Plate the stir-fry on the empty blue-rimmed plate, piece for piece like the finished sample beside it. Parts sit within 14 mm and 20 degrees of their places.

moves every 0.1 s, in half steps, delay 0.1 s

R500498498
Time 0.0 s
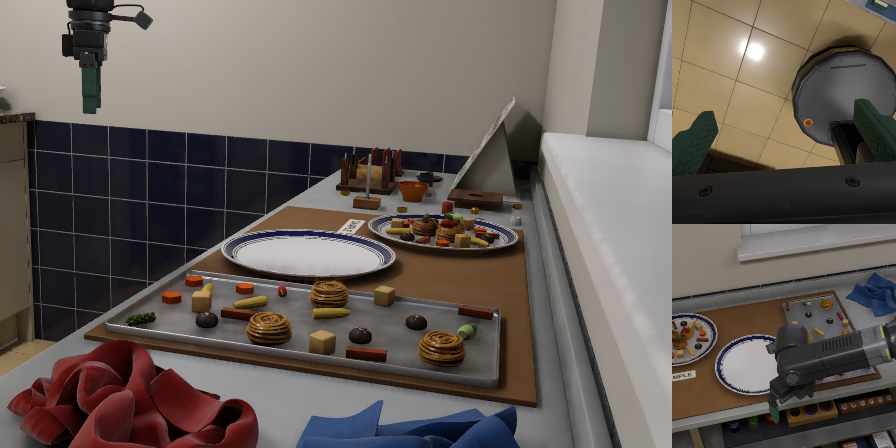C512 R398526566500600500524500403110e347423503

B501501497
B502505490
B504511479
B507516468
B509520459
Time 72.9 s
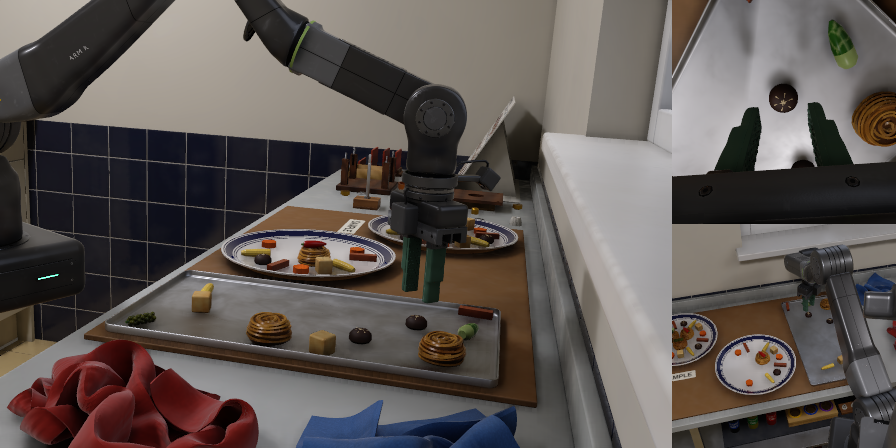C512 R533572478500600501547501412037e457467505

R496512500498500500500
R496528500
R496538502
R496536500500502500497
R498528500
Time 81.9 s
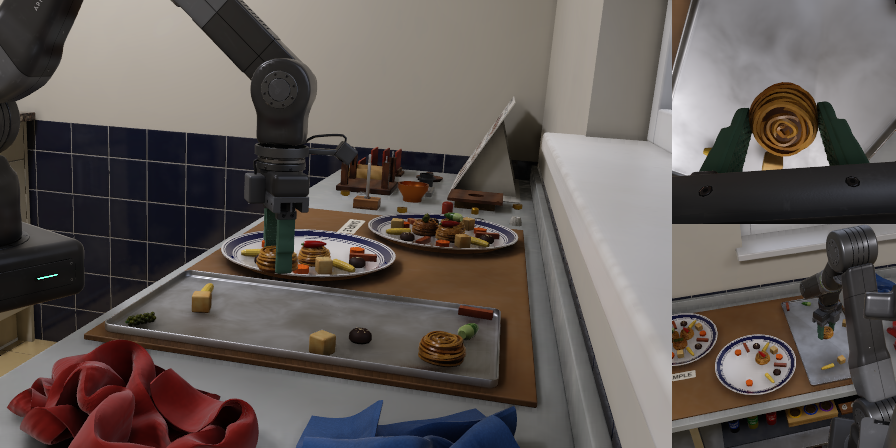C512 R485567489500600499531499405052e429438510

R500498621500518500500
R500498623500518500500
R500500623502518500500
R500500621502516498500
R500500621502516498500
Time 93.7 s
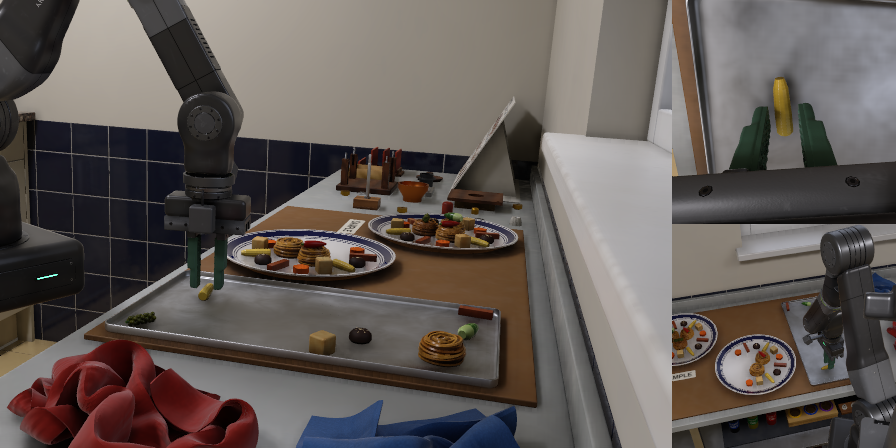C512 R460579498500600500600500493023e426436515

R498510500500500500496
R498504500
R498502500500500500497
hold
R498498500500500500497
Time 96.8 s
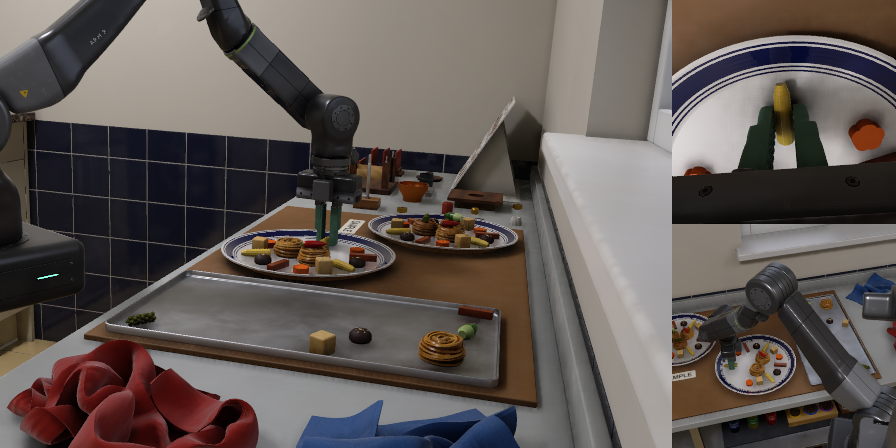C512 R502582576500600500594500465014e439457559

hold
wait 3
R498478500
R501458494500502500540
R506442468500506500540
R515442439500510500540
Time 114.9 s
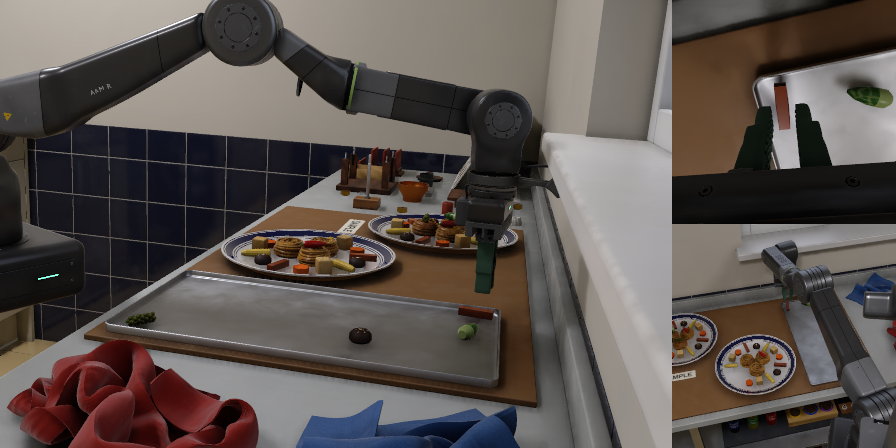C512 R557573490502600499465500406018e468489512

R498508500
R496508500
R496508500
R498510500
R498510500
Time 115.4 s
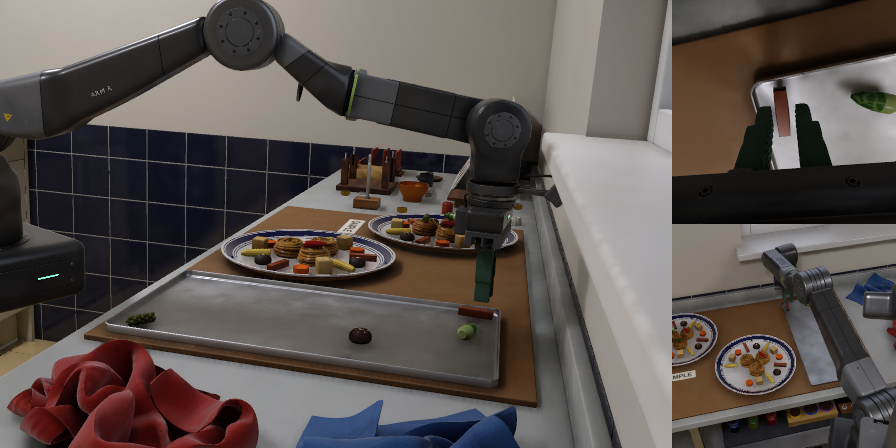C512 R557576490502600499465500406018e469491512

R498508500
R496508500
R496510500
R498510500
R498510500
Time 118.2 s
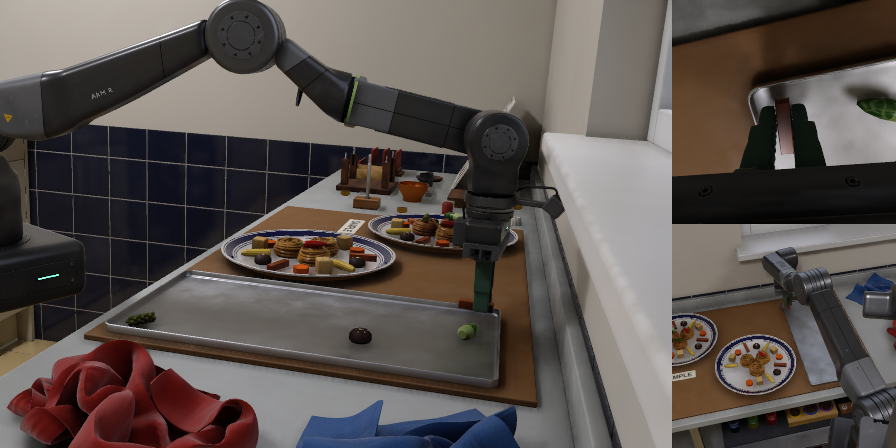C512 R556578491502600499465500406012e469491512

R435446575500520500500
R419468591500522500500
R412486596500522500500
R412494596502522500500
R412498596502524500500
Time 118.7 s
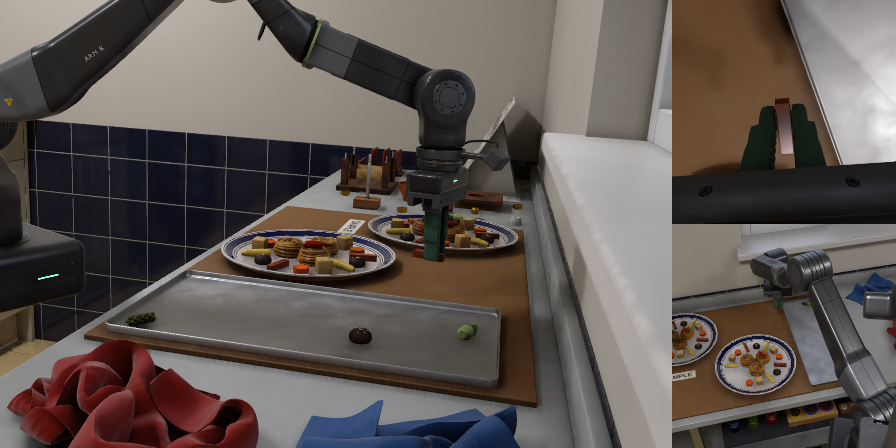C512 R539567511502600499448500415012e456465523

R412498598500524502500
R412498598500522502500
R412498596500522500500
R412498596502522500500
R412498598502522500500
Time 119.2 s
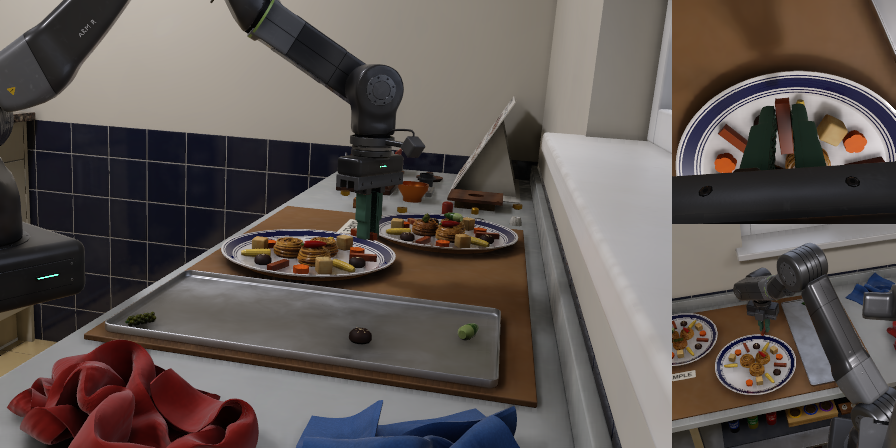C512 R516567537502600498431500428012e442451536

R414498599500524500500
R414498597500524502500
R414502597502522502500
R419512589502522500500
R440534565502518500500
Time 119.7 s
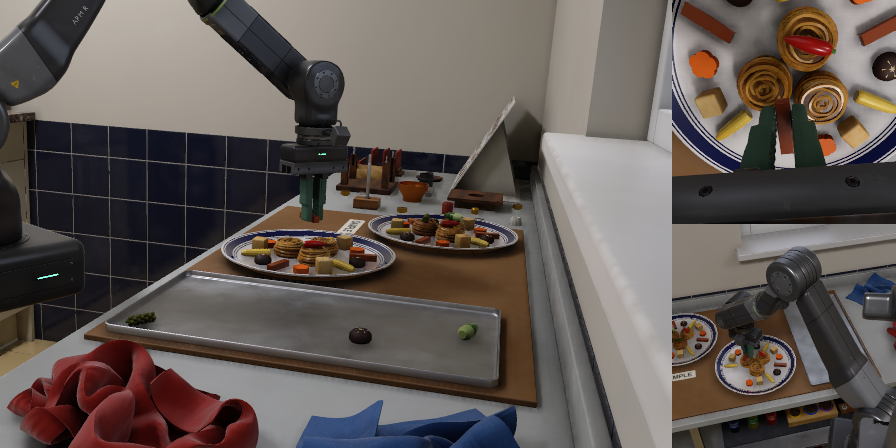C512 R493568564501600498417500444012e428444550

R466552536500512500500
R486554514
R496542504502502500500
R498530498
R498518498500500500510
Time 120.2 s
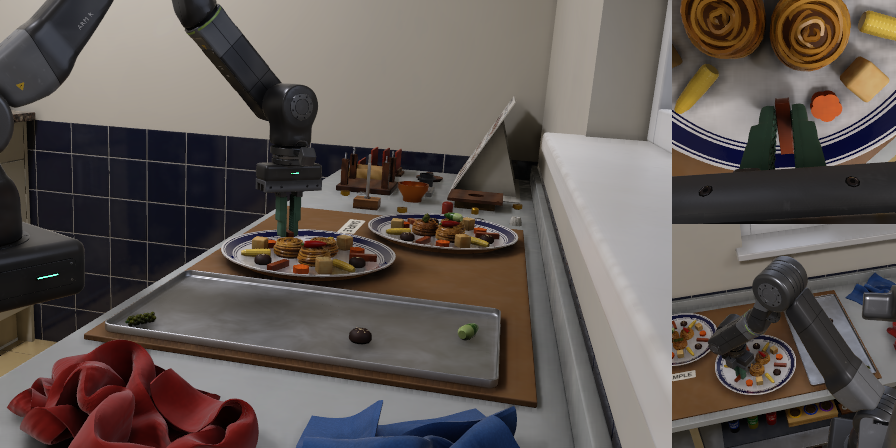C512 R484579574501600498412500453012e428448558

R500508500500500500500
hold
hold
R498498498
hold
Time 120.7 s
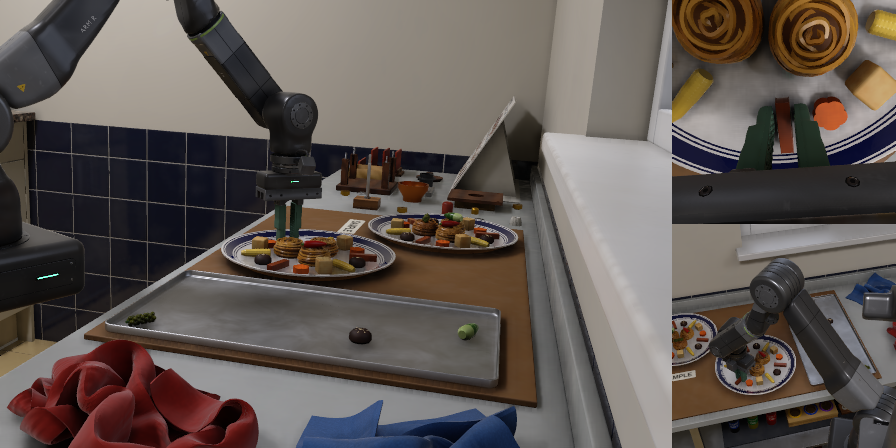C512 R484582574501600498412500453023e430449559

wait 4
R500500498
hold
hold
hold
R498478498
R499458494
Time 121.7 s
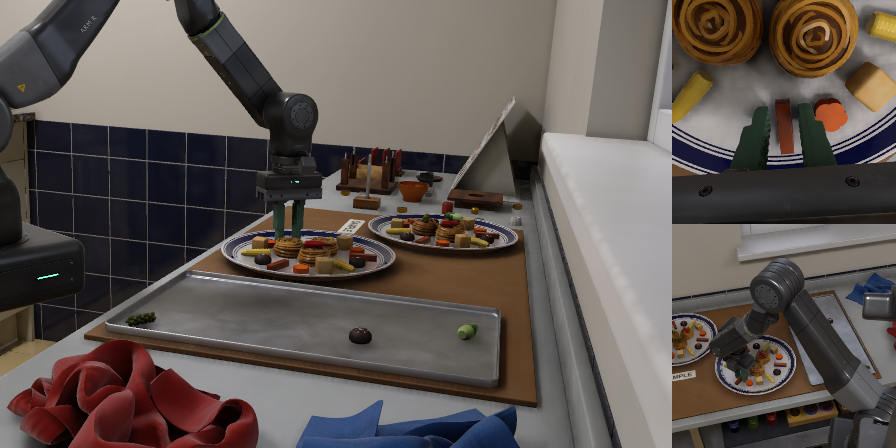C512 R484582574501600498412500453022e430449559

R505442478500494500500
R509440455500490500515
R519454422500486500500
R527476394500484500500
R530492381500482500500
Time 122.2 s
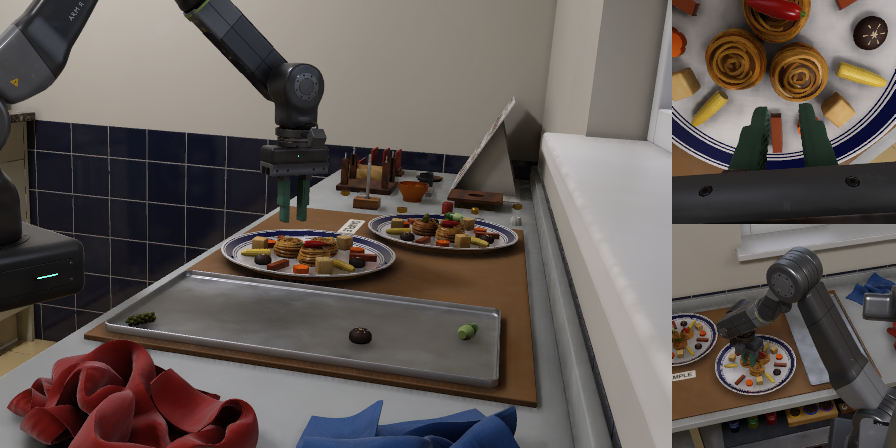C512 R487569561501600498416500446034e425442550

R530498379500482500500
R530500381500482500500
R530500381500482500500
R530498381500482500500
R530498381500482500500
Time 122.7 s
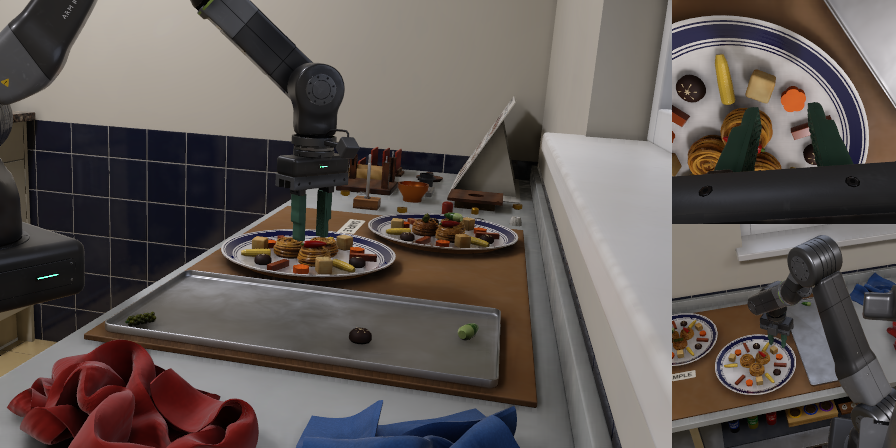C512 R496568529501600500426501432037e431441533

R530498383498482500500
R530500383498482500500
R528500382500484500500
R528498380500484500500
R528498380498482500500
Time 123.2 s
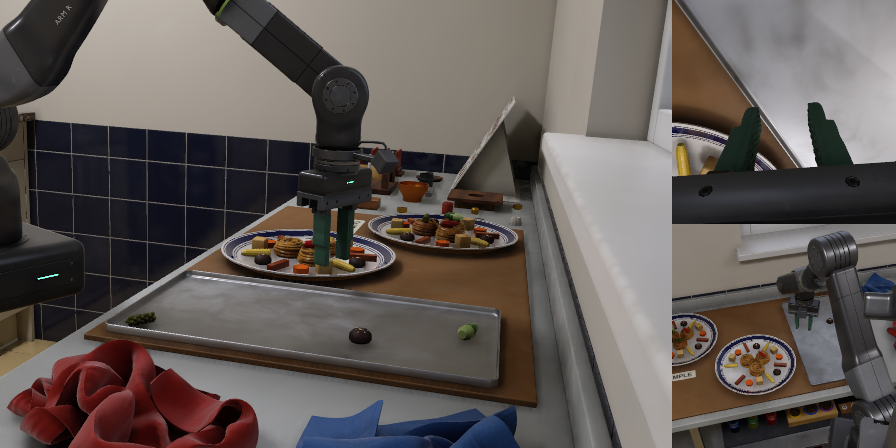C512 R505568497501600500438501421037e438446517

R530498383498482500500
R527500388500484500500
R524502398500484500500
R517512425498488500500
R509520457498492500500
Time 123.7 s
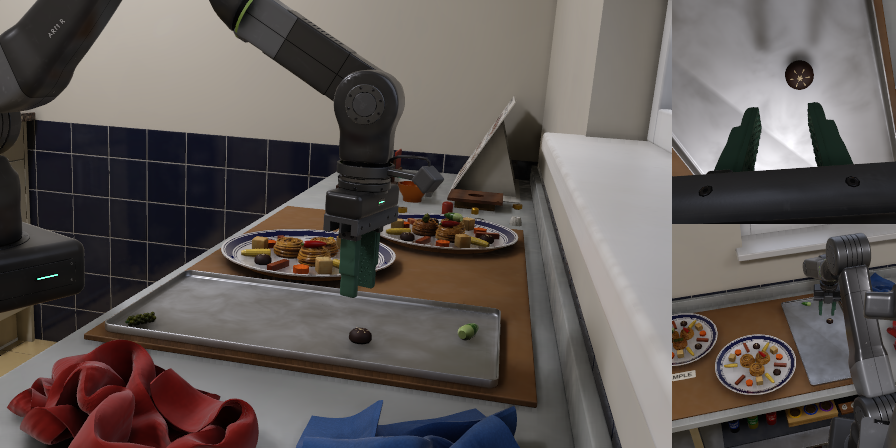C512 R512569469500600501450501413037e445454500

R504514482
hold
hold
hold
hold
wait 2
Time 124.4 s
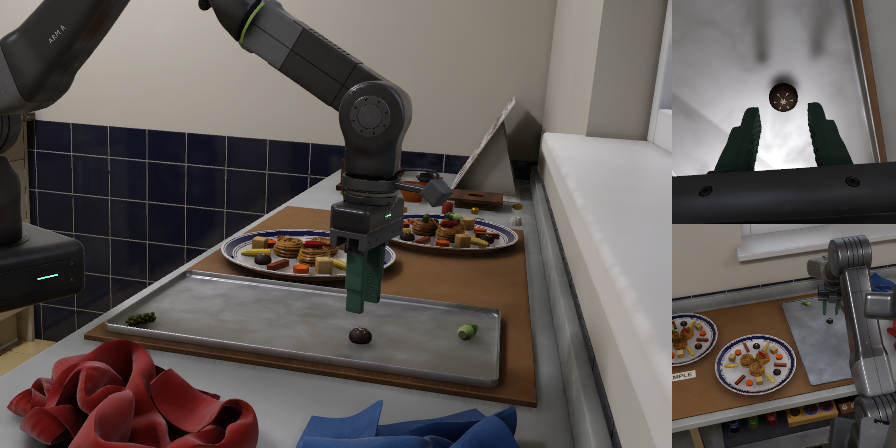C512 R514572463500600500454500411037e447457497

R496498502
hold
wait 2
R498514500
R498530500
R498538500
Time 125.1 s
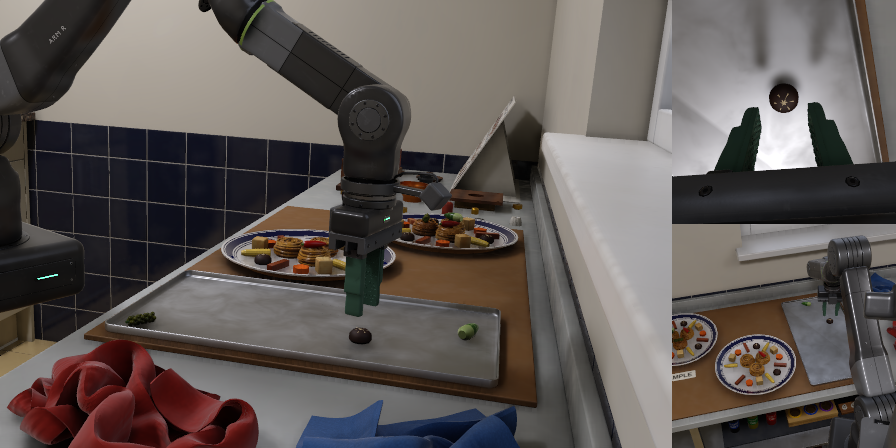C512 R513574464500600500454500411037e448458497

R498536500500500500497
R498530500500500500496
R496520500
R498510500
R498504500
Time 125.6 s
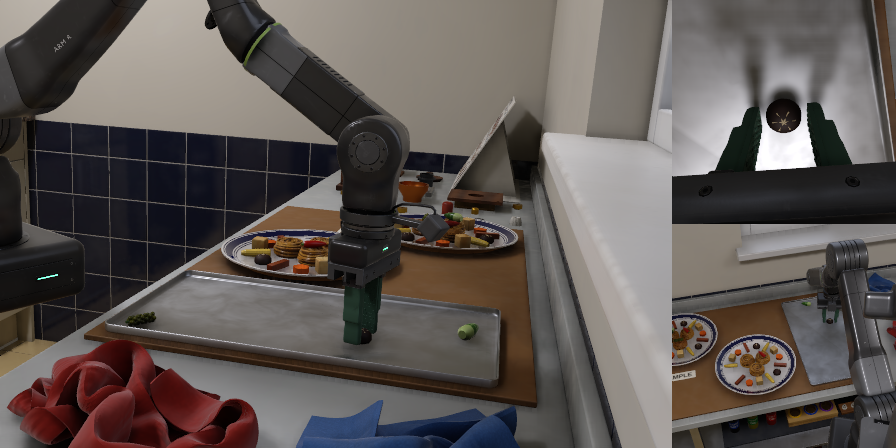C512 R513582463500600500454500411033e451462496

R498500500500500498497
hold
R498498500500500500497
hold
hold
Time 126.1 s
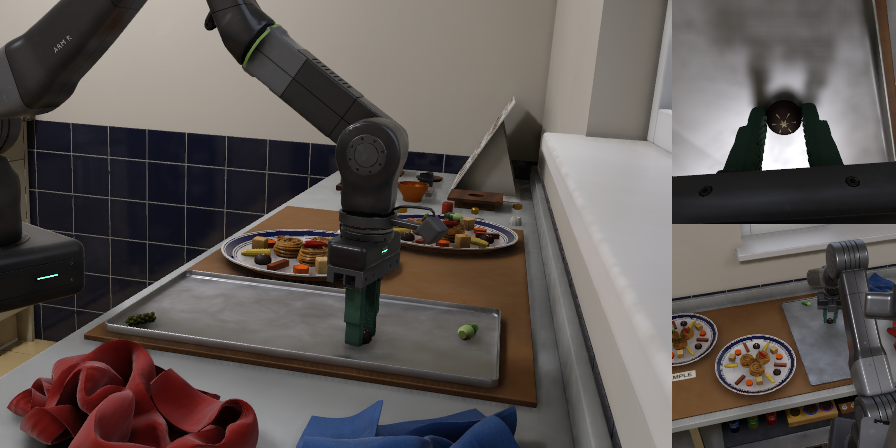C512 R513583463500600500454500411028e451463496

R496498502500500500497
hold
R498498500
hold
R498496500
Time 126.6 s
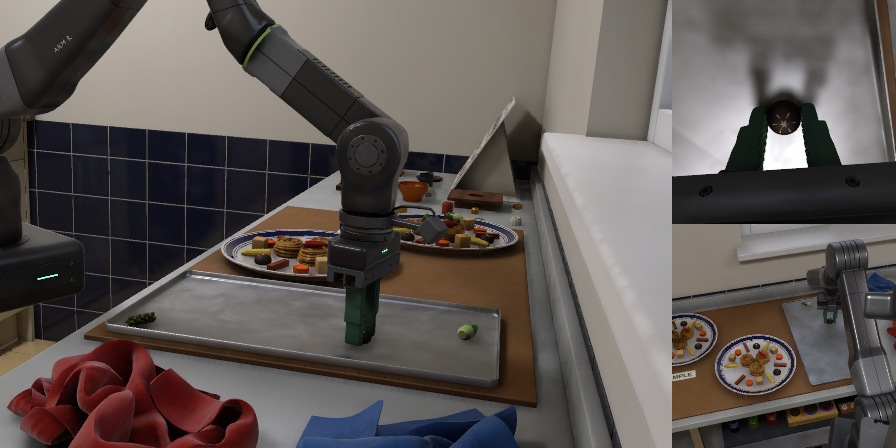C512 R513582464500600500454500411027e451463496

R498480500500498500500
R497460506
R493442527500494498500
R486436555500488500500
R482448584500486500500
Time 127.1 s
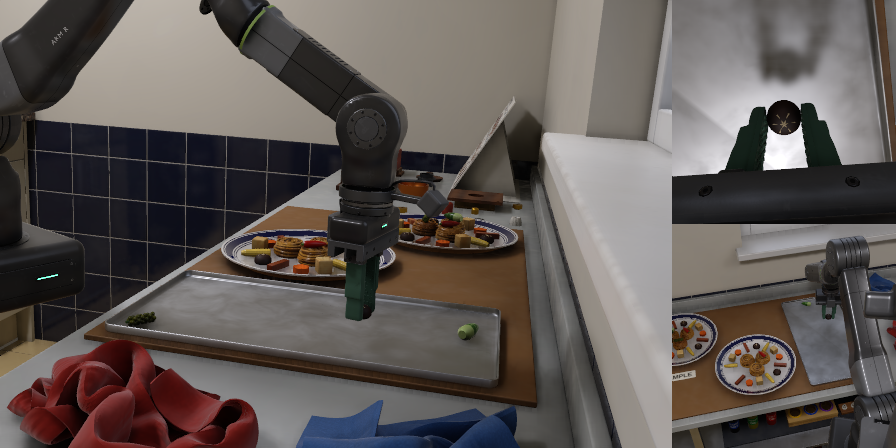C512 R513573467500600500457500410027e448458498

R479468606500486500500
R476484616502486500500
R476492618502484500500
R476496620500484500500
R476498620500484500500
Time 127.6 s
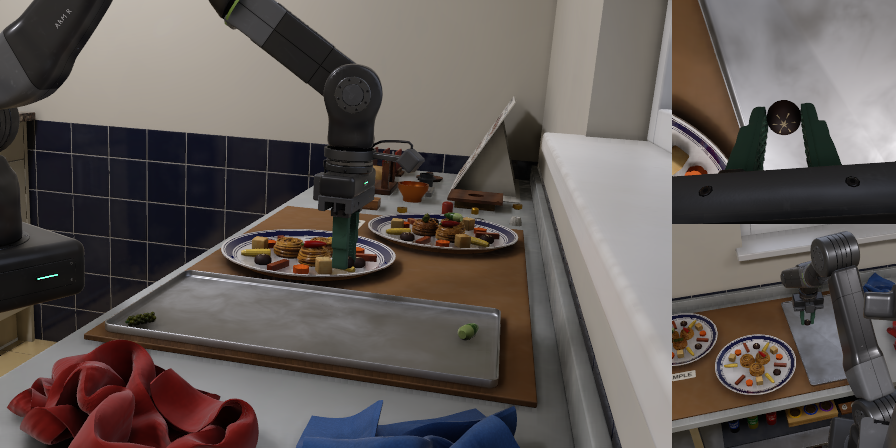C512 R507567497500600500470500405027e441448513

R476498620502486500500
R476498618502486500500
R476498618500484500500
R476498620500484500500
R476498620502486500500
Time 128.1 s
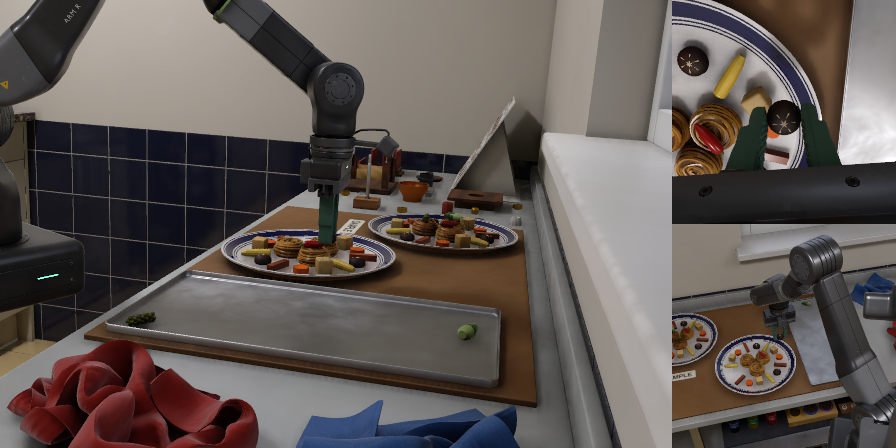C512 R502567526500600500482500402027e435444530

R476498618502486500500
R476498618502484500500
R476500618500484500500
R476508616500484500500
R477520610502486500500
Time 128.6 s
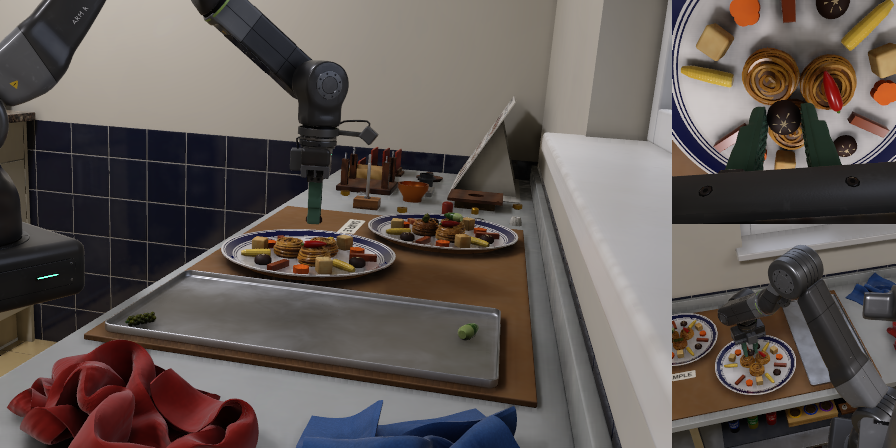C512 R496567559500600500497500400027e430444547

R482538584502488500500
R490550553502490498500
R495548524
R497536506502498500500
R498526498
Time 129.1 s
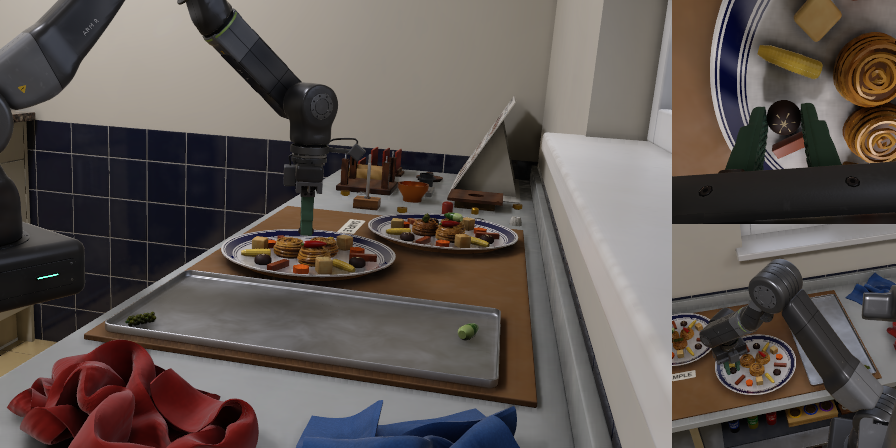C512 R492579578500600500507500400027e432451559

R500516498500500500513
R498508498
hold
hold
hold
